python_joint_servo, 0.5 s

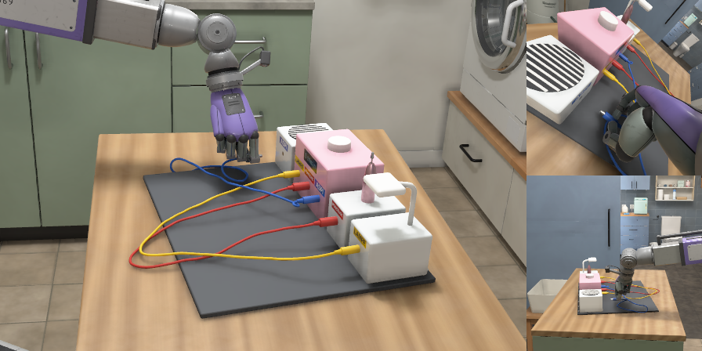R joints 4 80 85 -26 -69 81, 656 -104 40, 5 20 -98, 23 -96 -18, 0, tips 20 37 104, 20 57 104, 7 33 70, -8 29 64, -17 31 56. Torso joints 704. Base. Camera 541 -1441 675, 10 89 -44, 99 -9 4
arm.servo_j([0.075, 1.397, 0.085, -0.446, -1.202, 1.422])
arm.gripper.move(0.000)
arm.move_thumb(0.020, 0.037, 0.104)
arm.move_index(0.020, 0.057, 0.104)
arm.move_middle(0.007, 0.033, 0.070)
arm.move_ring(-0.008, 0.029, 0.064)
arm.move_little(-0.017, 0.031, 0.056)
torso.move(0.704)
base.move(0.000, 0.000, 0.000)

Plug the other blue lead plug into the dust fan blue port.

arm.servo_j([0.065, 1.397, 0.112, -0.433, -1.138, 1.416])
arm.move_thumb(0.022, 0.049, 0.095)
arm.move_index(0.021, 0.048, 0.099)
arm.move_ring(-0.008, 0.028, 0.064)
arm.move_little(-0.016, 0.031, 0.057)
